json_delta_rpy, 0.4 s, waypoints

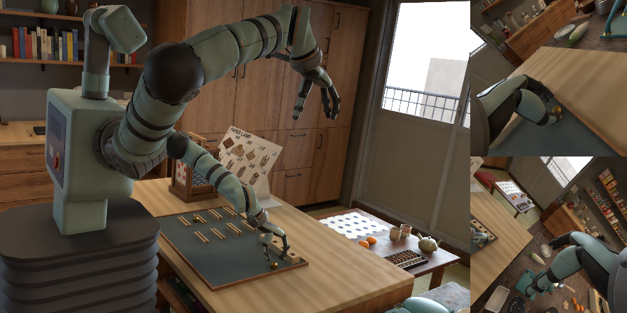R 380 -409 525, 0 0 -100, 100 0 0, 81, tips 13 -10 103, 18 89 104, 3 89 105. L 498 -203 47, -6 -23 -97, -96 27 0, 31, tips 13 -17 105, 18 -61 106, 4 -61 105. Base. Camera -251 -1069 664, 53 80 -27, 84 -53 8

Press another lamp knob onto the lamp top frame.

{"right": {"position": {"x": -0.2, "y": -0.1, "z": 0.0}, "rotation": {"roll": 0.0, "pitch": 0.1, "yaw": 0.0}}, "left": {"position": {"x": 0.1, "y": 2.0, "z": -17.6}, "rotation": {"roll": 0.1, "pitch": 0.0, "yaw": 0.2}, "thumb": {"thumb_x": 0.3, "thumb_y": 0.6, "thumb_z": 0.0}}, "base": {"forward": -0.1, "left": 0.0, "turn_left": 0.0}}
